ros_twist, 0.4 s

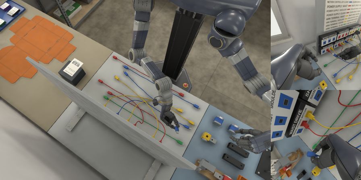R 490 243 122, 27 94 -22, 43 -32 -84, 2, tips 15 34 124, 16 57 126, 6 45 63, -10 42 56, -22 42 51. L 426 467 271, -3 -62 -79, -95 26 -17, 12, tips 14 -28 124, 15 -66 126, 6 -43 74, -10 -40 66, -22 -39 60. Base. Camera 739 180 1056, -31 -23 -92, -54 84 -3

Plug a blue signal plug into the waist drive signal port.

right_twist: {linear: {x: 0.054, y: 0.021, z: -0.043}, angular: {x: 0.56, y: 0.60, z: -0.60}}
right_gripper: {position: 0.000}
right_thumb: {thumb_x: 0.000, thumb_y: 0.000, thumb_z: 0.000}
right_index: {index_x: 0.000, index_y: 0.000, index_z: 0.000}
right_middle: {middle_x: 0.000, middle_y: 0.000, middle_z: 0.000}
right_ring: {ring_x: 0.000, ring_y: 0.000, ring_z: 0.000}
right_little: {little_x: 0.000, little_y: 0.000, little_z: 0.000}
left_twist: {linear: {x: 0.000, y: 0.000, z: 0.000}, angular: {x: 0.00, y: 0.00, z: 0.00}}
left_gripper: {position: 0.011}
left_thumb: {thumb_x: 0.000, thumb_y: 0.000, thumb_z: 0.000}
left_index: {index_x: 0.000, index_y: 0.000, index_z: 0.000}
left_middle: {middle_x: 0.000, middle_y: 0.000, middle_z: 0.000}
left_ring: {ring_x: 0.000, ring_y: 0.000, ring_z: 0.000}
left_little: {little_x: 0.000, little_y: 0.000, little_z: 0.000}
cmd_vel: {linear: {x: 0.000, y: 0.000}, angular: {z: 0.000}}
